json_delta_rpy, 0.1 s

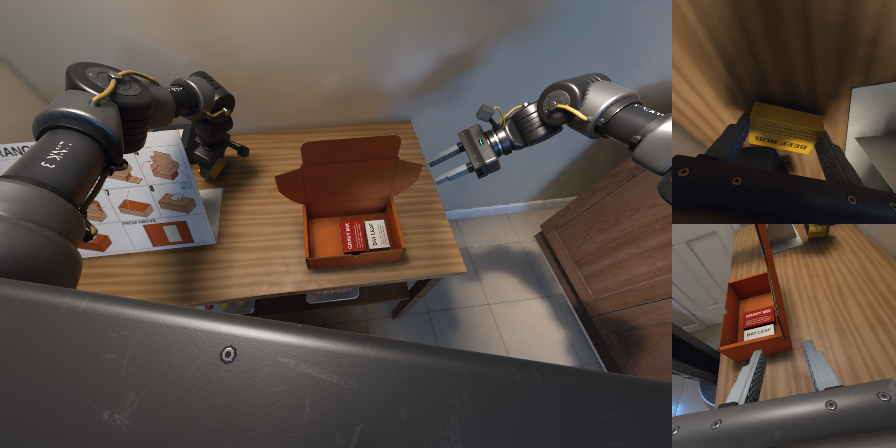R 586 -168 972, -21 78 -59, 97 24 -2, 46. L 637 476 829, 8 40 -91, -98 21 0, 74. Base. Head 8 60. Camera 117 10 1481, 49 7 -87, 14 -99 0

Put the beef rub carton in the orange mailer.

{"left": {"position": {"x": -4.5, "y": -15.2, "z": 16.2}, "rotation": {"roll": 0.0, "pitch": 0.0, "yaw": 0.9}, "grip": 0.65}}
